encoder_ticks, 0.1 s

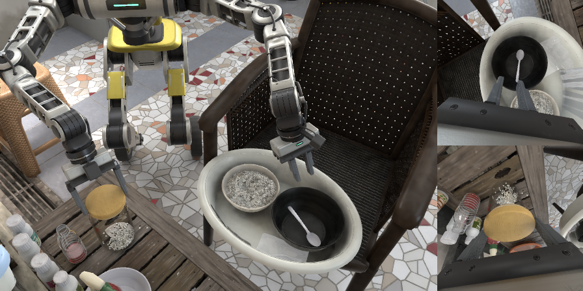R joints 76 16 -83 61 -109 61 13, 630 -52 587, 37 24 -90, -53 85 1, 99. L joints 93 42 -109 49 83 -68 -153, 618 460 627, 23 30 -92, 29 -93 -23, 28. Torso joints 112. Camera 1178 199 1311, -70 5 -71, 8 100 0
2914,2232,1107,2736,811,2742,2198,99,3106,2521,808,2603,2988,1276,305,28,112

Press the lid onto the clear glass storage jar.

2909,2204,1110,2676,818,2727,2164,89,3106,2521,808,2603,2988,1276,305,28,112
